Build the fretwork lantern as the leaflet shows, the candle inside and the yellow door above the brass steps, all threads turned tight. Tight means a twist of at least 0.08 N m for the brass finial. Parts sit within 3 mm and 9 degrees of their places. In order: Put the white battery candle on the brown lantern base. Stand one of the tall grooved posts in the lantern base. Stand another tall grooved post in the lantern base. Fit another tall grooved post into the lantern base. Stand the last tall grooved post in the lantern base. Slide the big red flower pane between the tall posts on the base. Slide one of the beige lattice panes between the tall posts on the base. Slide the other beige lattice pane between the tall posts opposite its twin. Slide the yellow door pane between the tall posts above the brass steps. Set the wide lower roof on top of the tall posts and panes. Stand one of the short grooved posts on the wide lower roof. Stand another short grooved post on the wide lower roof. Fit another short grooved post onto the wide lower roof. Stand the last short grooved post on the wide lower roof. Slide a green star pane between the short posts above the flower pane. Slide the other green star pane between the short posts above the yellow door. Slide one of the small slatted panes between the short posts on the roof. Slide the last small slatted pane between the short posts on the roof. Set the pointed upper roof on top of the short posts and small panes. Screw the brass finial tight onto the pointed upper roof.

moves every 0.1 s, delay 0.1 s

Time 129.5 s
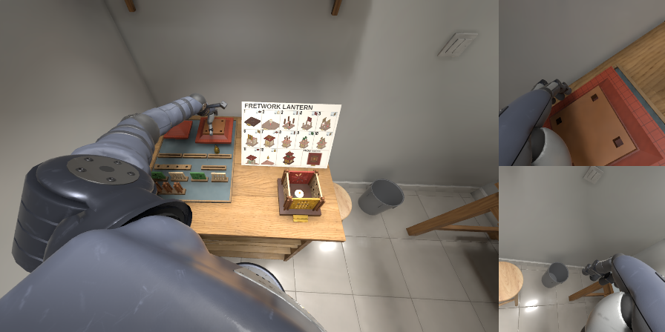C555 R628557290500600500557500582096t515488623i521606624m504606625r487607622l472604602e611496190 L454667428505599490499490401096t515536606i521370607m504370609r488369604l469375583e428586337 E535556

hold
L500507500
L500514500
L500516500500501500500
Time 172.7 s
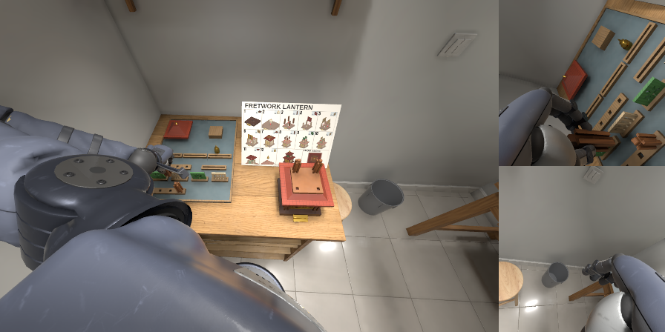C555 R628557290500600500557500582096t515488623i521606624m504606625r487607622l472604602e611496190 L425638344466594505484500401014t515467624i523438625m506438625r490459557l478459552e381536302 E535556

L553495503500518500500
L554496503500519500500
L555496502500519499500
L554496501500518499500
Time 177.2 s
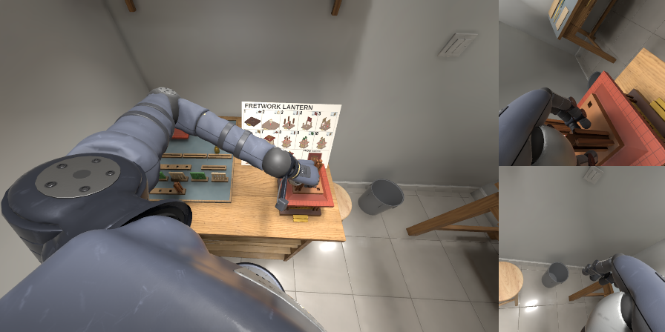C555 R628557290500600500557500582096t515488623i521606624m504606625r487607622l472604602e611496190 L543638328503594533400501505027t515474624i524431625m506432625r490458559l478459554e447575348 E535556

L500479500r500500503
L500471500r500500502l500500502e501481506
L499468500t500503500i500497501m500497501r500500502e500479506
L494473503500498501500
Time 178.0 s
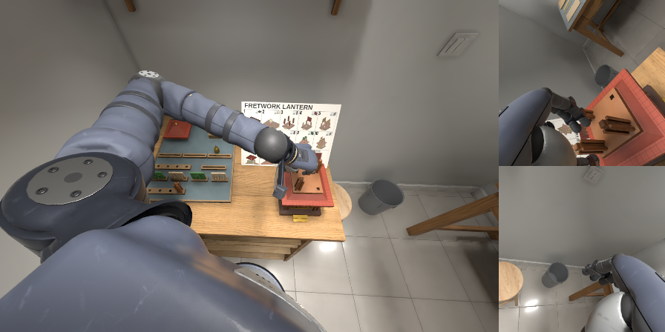C555 R628557290500600500557500582096t515488623i521606624m504606625r487607622l472604602e611496190 L535622332499594533400501495035t515478625i524428626m506428626r490459566l479461559e441566349 E535556

L456510517500482500500
L454511516500482501500
L455511515500482501500e465495486
L455511514500481501500e467492486
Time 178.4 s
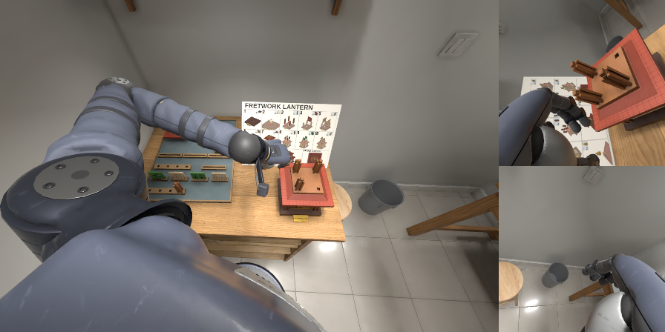C555 R628557290500600500557500582096t515488623i521606624m504606625r487607622l472604602e611496190 L516627339490594532405501469035t515478625i524428626m506428626r490459566l479461559e425567344 E535556

L455511513500481500500
L454511511501481500500
L453511510501482501500
L453511509500482501500
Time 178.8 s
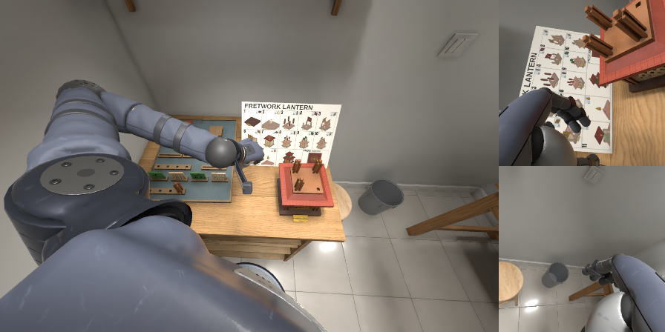C555 R628557290500600500557500582096t515488623i521606624m504606625r487607622l472604602e611496190 L496632344482594528417501444035t515478625i524428626m506428626r490459566l479461559e411564337 E535556

L454511507500481500500
L454511506500481500500
L453511505500482501500
L453511503500482501500
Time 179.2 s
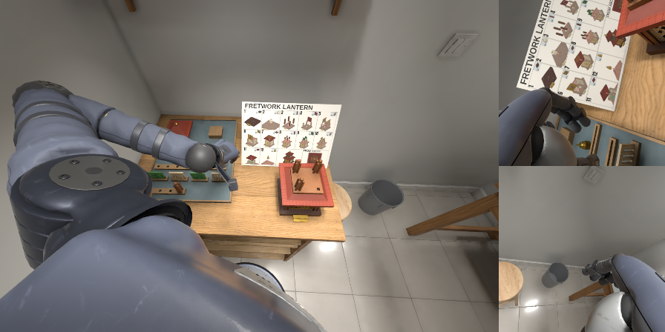C555 R628557290500600500557500582096t515488623i521606624m504606625r487607622l472604602e611496190 L476636347475594522436501423035t515478625i524428626m506428626r490459566l479461559e399559328 E535556

L452511502500481500500
L452511500500481500500
L452511498500482501500
L452510497500482501500
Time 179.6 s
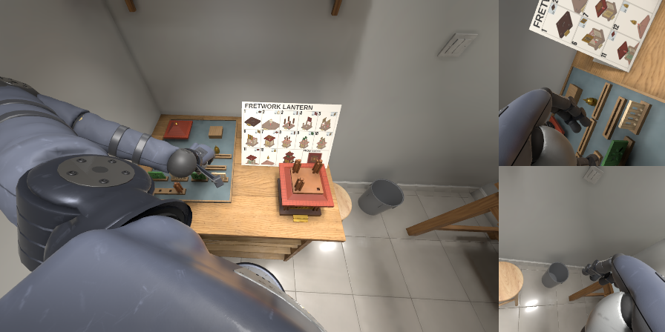C555 R628557290500600500557500582096t515488623i521606624m504606625r487607622l472604602e611496190 L455641347469594514460501408035t515478625i524428626m506428626r490459566l479461559e392553321 E535556

L452511496500481500500
L452514495500482500500
L455517494499483501500
L463524495499486501500
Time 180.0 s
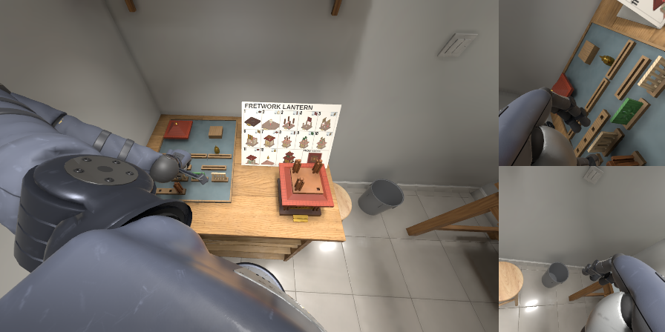C555 R628557290500600500557500582096t515488623i521606624m504606625r487607622l472604602e611496190 L434647345467594505486500401035t515478625i524428626m506428626r490459566l479461559e387546315 E535556

L474531496500490500500
L486529498500494500500
L495523499
L499512500
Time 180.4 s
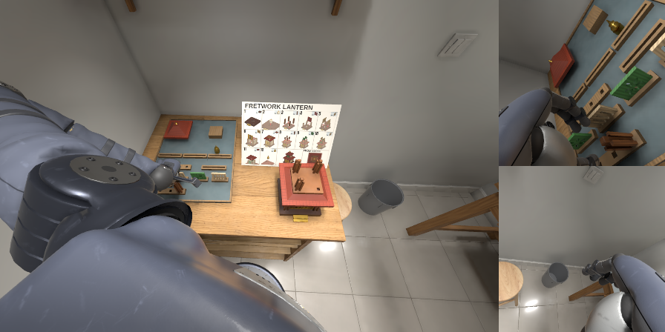C555 R628557290500600500557500582096t515488623i521606624m504606625r487607622l472604602e611496190 L424658343466594500499500400035t515478625i524428626m506428626r490459566l479461559e389549317 E535556

hold
hold
hold
L500508500
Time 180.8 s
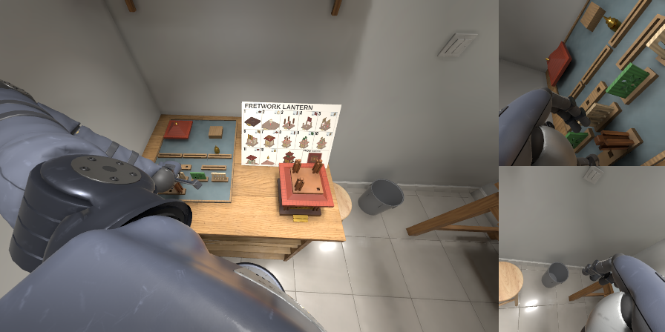C555 R628557290500600500557500582096t515488623i521606624m504606625r487607622l472604602e611496190 L424660343466594500499500400035t515478625i524428626m506428626r490459566l479461559e390552318 E535556

L500517501
L500521501
L500521500
L500519499
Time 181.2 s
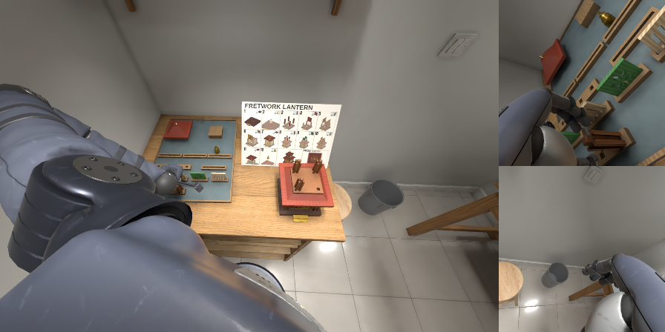C555 R628557290500600500557500582096t515488623i521606624m504606625r487607622l472604602e611496190 L424667343466594500499500400035t515478625i524428626m506428626r490459566l479461559e392556320 E535556

L501515499
L500509500
hold
hold
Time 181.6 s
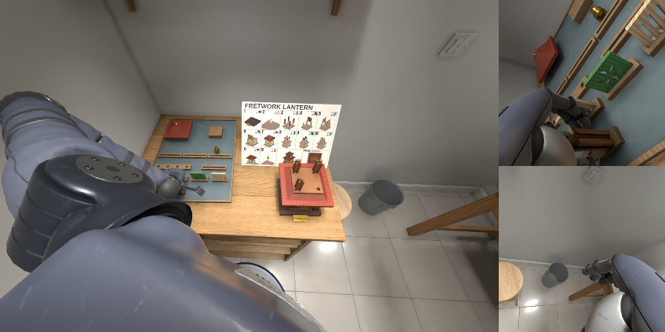C555 R628557290500600500557500582096t515488623i521606624m504606625r487607622l472604602e611496190 L424673343466594500499500400035t515478625i524428626m506428626r490459566l479461559e394561323 E535556

Lt500495500i500505500m500505500
Lt500488500i500512500m500512500
Lt501493499i500504499m500503499
Lt500498500i500503500m500503500
Lt500499499i500503499m500502499
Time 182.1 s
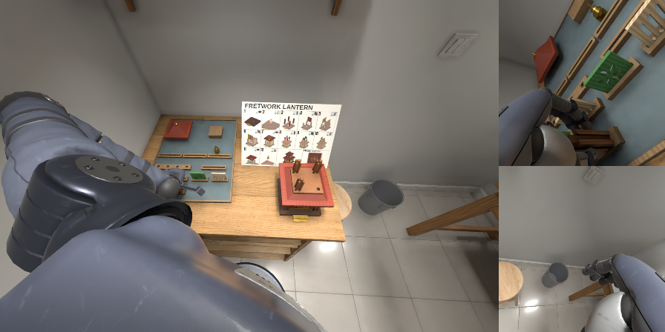C555 R628557290500600500557500582096t515488623i521606624m504606625r487607622l472604602e611496190 L424673343466594500499500400019t515470624i524436626m506436625r490459566l479461559e394561323 E535556

Lt501489497i499508498m500508498r500500499l500500499
Lt500498500i500503500m500503500r500500501l500500501
Lt500496499i499502499m500502499r499500500
Lt501486496i499507498m499506498r500500498l500500498
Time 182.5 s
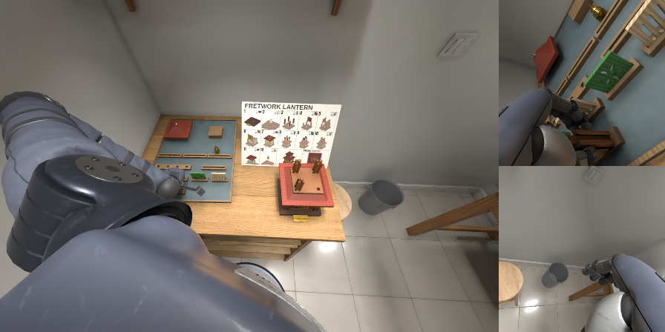C555 R628557290500600500557500582096t515488623i521606624m504606625r487607622l472604602e611496190 L424673343466594500499500400016t515469624i524438625m506438625r490459565l479461559e394561323 E535556

Lt502477491i498511496m499510495r500500497
L500499500r500500497l501500497
L500493500t502478492i498512496m500511495r500500497l501499498
L501487500r500500497l501499498
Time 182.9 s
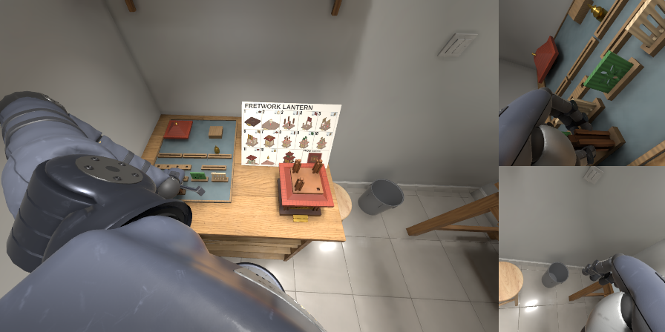C555 R628557290500600500557500582096t515488623i521606624m504606625r487607622l472604602e611496190 L424673343466594500499500400013t515467623i523438625m506438625r490460563l479461557e394561323 E535556

L506485500500502500500r500500497l500500498
L513487501500504500500t502480493i499511497m499510496r500500497l500500498
L522486502500507500500t502481493m499509496l500500498
L531484503500510500500t502482494i499510497m499509497r500499497l500499498
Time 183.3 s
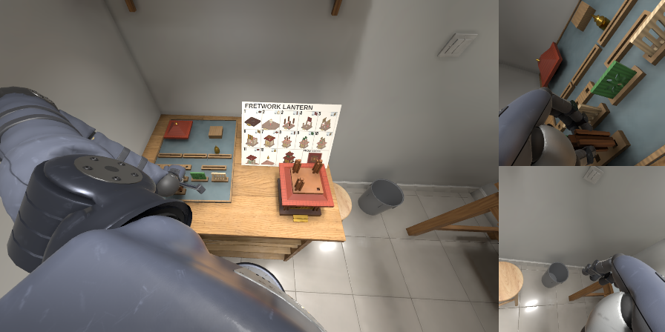C555 R628557290500600500557500582096t515488623i521606624m504606625r487607622l472604602e611496190 L427667344466594501496500400013t515467623i523439625m506439625r490460559l479460554e393558322 E535556

L540480504500513500500t501483495i498509497m500508497l500499498
L546478504500515500500t501484495
L548476503500515500500t501485495i499508497m500507497r499499499l500499499e509503510
L548476502500515500500t501486495i499507497
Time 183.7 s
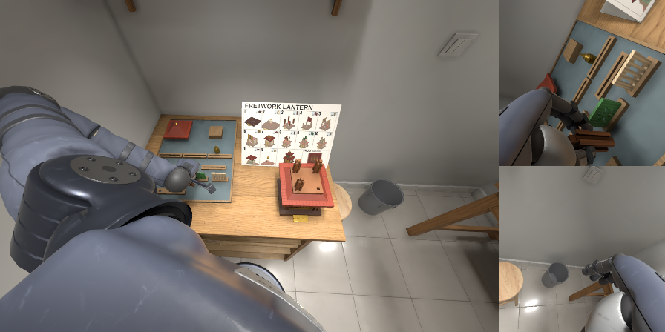C555 R628557290500600500557500582096t515488623i521606624m504606625r487607622l472604602e611496190 L443659345467594507478500402014t515468624i523439625m506438625r490459557l478459552e394558323 E535556

L547476503501515500500t501487496i499507498r500498499
L547477501500515500500m499506497
L547476500500516500500t501485495i499508498m499507497
L548476500500516499500i499508497
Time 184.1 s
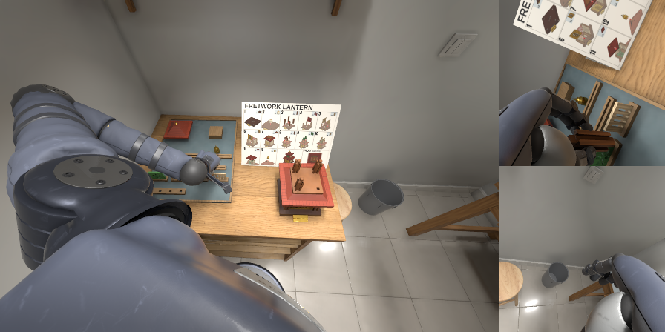C555 R628558290500600500557500582096t515488623i521606624m504606625r487607622l472604602e611496190 L463649347469594515457500410014t515468624i524439625m506438625r490457556l478458551e399561328 E535556

L548476499500515499500
L547476498500515500500
L547476497500516500500e526502519
L547475496500516500500t502484495
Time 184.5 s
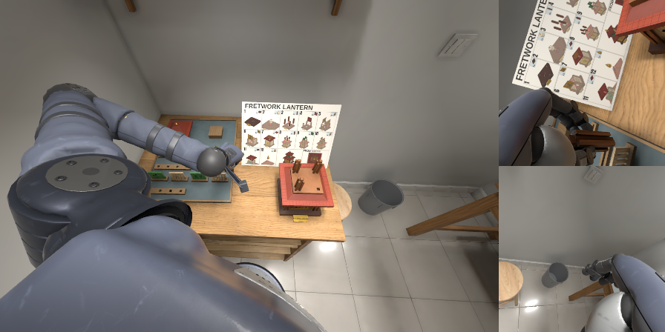C555 R628558290500600500557500582096t515488623i521606624m504606625r487607622l472604602e611496190 L484638347473594522437500422014t515468624i524439625m506438625r490457556l478458551e407564334 E535556

L547475495500515500500m500508497
L547476494500515500500
L546476493500515499500
L546476491500516499500
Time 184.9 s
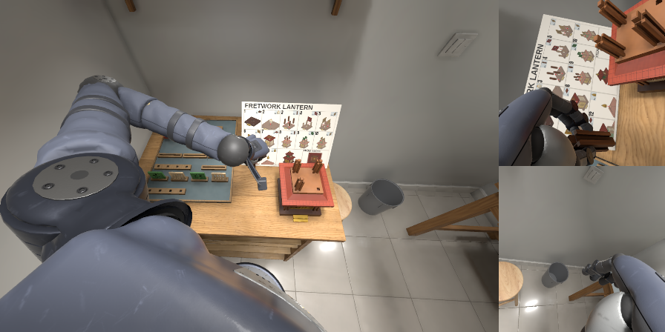C555 R628557290500600500557500582096t515488623i521606624m504606625r487607622l472604602e611496190 L505627345479594527421500439014t515468624i524439625m506438625r490457556l478458551e421564343 E535556

L546476490500516500500e537492515
L546476489500515500500
L546476488500515499500
L545476486500515499500
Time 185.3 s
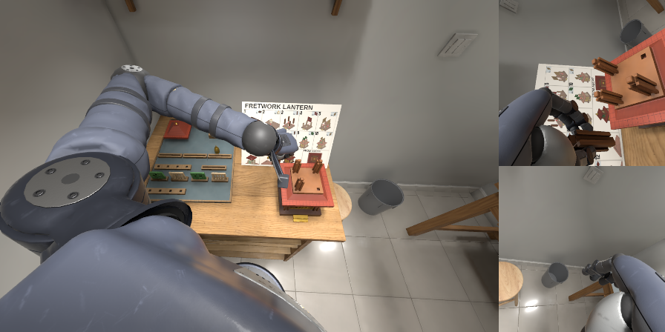C555 R628557290500600500557500582096t515488623i521606624m504606625r487607622l472604602e611496190 L525617341486594532409500459014t515468624i524439625m506438625r490457556l478458551e436562349 E535556

L545477484500516500500
L545481483500516500500e540489505
L544492483500515500500e538492503
L541505484500514500500
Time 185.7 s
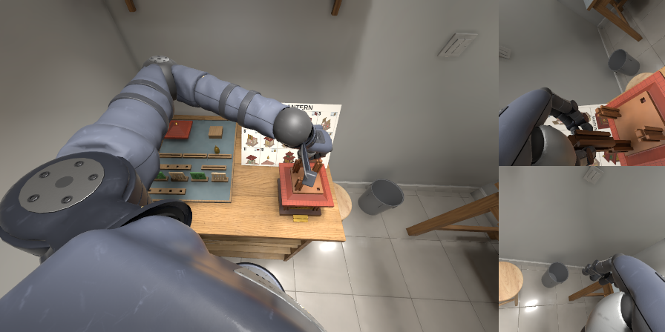C555 R628557290500600500557500582096t515488623i521606624m504606625r487607622l472604602e611496190 L545608334493594534402500481014t515468624i524439625m506438625r490457556l478458551e453558352 E535556

L534522487500512499500
L525536490499509499500
L514545494499505499500
L507546497500503499500
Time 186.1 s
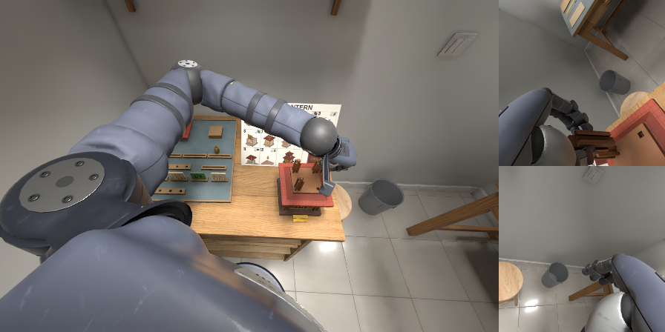C555 R628558290500600500557500582096t515488623i521606624m504606625r487607622l472604602e611496190 L560616329499594534400500499014t515468624i524439625m506439625r490457556l478458551e466562351 E535556

L502538499e503519495
L500525500
L500512500500500500500
hold
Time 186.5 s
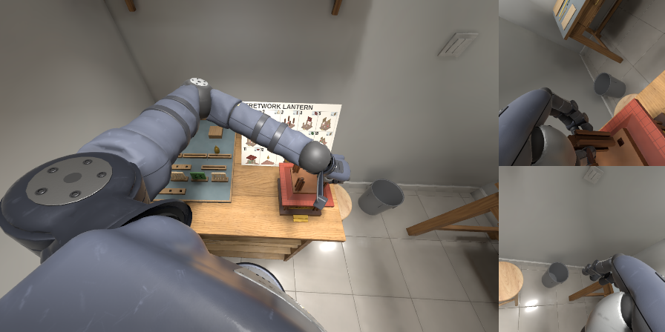C555 R628557290500600500557500582096t515488623i521606624m504606625r487607622l472604602e611496190 L563631328501594534400500501014t515468624i524439625m506439625r490457556l478458551e468571349 E535556

hold
hold
L499504501
L500508501501499500500
L500509500
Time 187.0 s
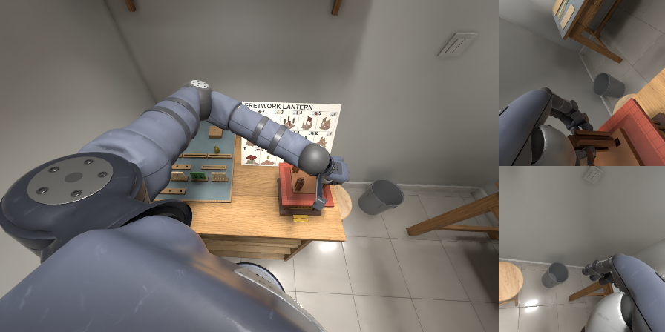C555 R628557290500600500557500582096t515488623i521606624m504606625r487607622l472604602e611496190 L563633328501594534400500502014t515468624i524439625m506439625r490457556l478458551e468571349 E535556

L500509500
L500509500
L500508499
L500505500
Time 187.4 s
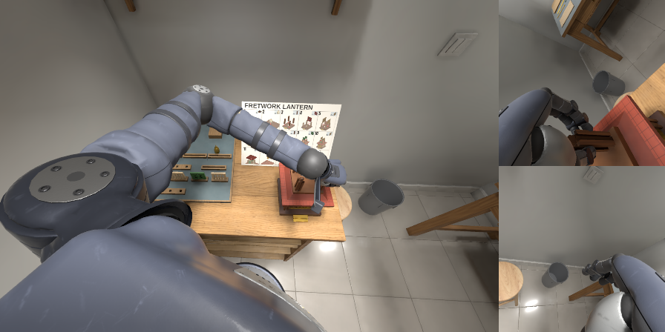C555 R628557290500600500557500582096t515488623i521606624m504606625r487607622l472604602e611496190 L562637328500594535400500501014t515468624i524439625m506439625r490457556l478458551e468574348 E535556

hold
hold
hold
Lt501492498i499504499m500504499
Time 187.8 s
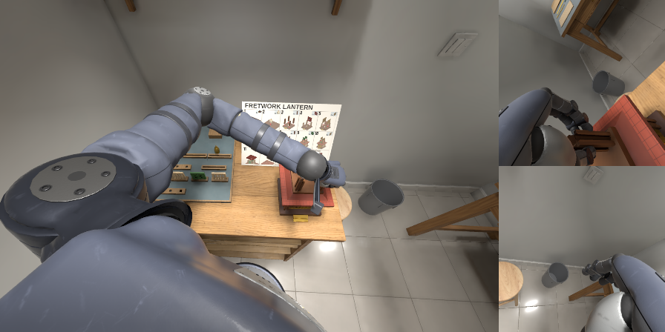C555 R628557290500600500557500582096t515488623i521606624m504606625r487607622l472604602e611496190 L563638328500594535400500501014t515468624i524439625m506439625r490457556l478458551e468575348 E535556

Lt501500500i500501500m500501500
Lt500501500i500498500m500499500
Lt500502500i500497500m500497500
Lt500503500i500496500m500496500
Lt500505500i500495500m500494500r500501502l500501501
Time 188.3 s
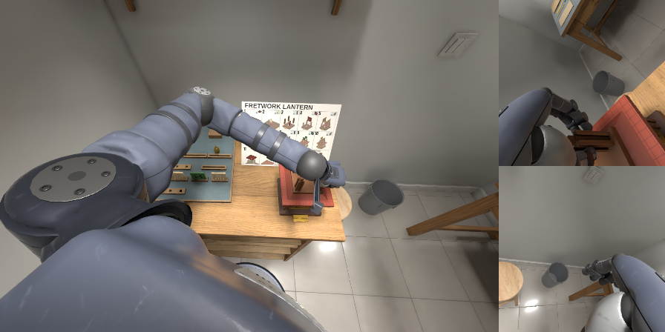C555 R628557290500600500557500582096t515488623i521606624m504606625r487607622l472604602e611496190 L563638328500594535400500501018t515470624i524437625m506437625r490457556l478458551e468575347 E535556

Li500496500r500504503l501502505
Li500497500r500501505l500501503
Lr500501503l501502503
Lt500501500r499499505l501502503
